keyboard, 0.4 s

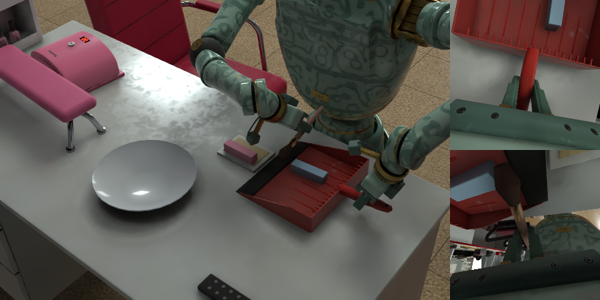R 155 974 1222, 59 72 37, -67 17 72, 13. L 269 1016 1005, -29 93 24, 65 0 76, 22. Camera 1849, -3 65 76, 100 4 0

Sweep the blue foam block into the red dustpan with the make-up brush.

R> a71 r17 w37 x13 L> x22
